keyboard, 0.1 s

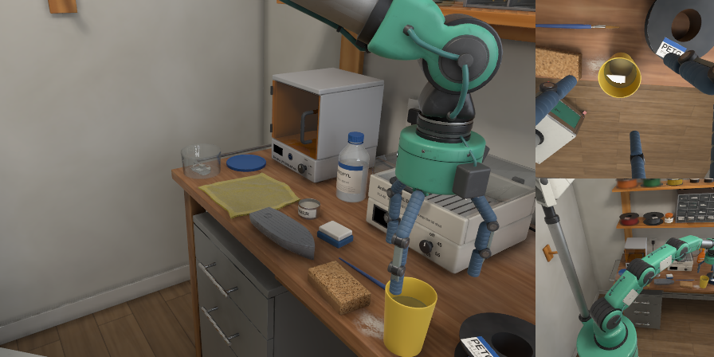R 217 377 537, 0 100 0, 98 0 -20, 128. Camera 526, 0 41 91, 100 -1 0

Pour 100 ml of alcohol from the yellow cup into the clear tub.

> f12 w2 x11
